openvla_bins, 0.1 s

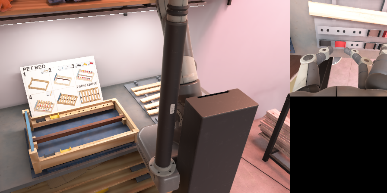R 172 73 1411, -9 78 62, 89 -21 40, 33, tips 0 -29 176, 30 124 157, 0 27 178, -30 125 157. Base. Camera 919, 3 -84 -54

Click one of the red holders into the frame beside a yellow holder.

130 131 131 128 128 129 57 128 128 128 128 128 128 128 128 128 128 128 128 128 128 128
